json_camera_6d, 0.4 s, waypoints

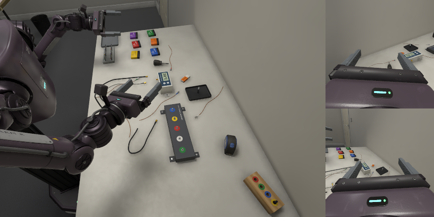R -63 -75 580, 51 -64 58, 82 16 -54, 110. L -224 -430 911, 100 -2 6, 3 97 -26, 110. Base. Camera 709, -3 -62 -78
{"right": {"position": [-0.063, -0.075, 0.580], "rotation": [-0.254, -0.751, -0.609, 0.824, 0.162, -0.543], "gripper": 0.110}, "left": {"position": [-0.224, -0.430, 0.911], "rotation": [0.058, -0.260, -0.964, 0.032, 0.965, -0.259], "gripper": 0.110}, "base": [0.000, 0.000, 0.000]}

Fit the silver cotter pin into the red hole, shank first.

{"right": {"position": [0.062, -0.004, 0.571], "rotation": [-0.144, -0.762, -0.631, 0.656, 0.403, -0.638], "gripper": 0.110}, "left": {"position": [-0.224, -0.429, 0.910], "rotation": [0.058, -0.260, -0.964, 0.032, 0.966, -0.258], "gripper": 0.110}, "base": [0.000, 0.000, 0.000]}
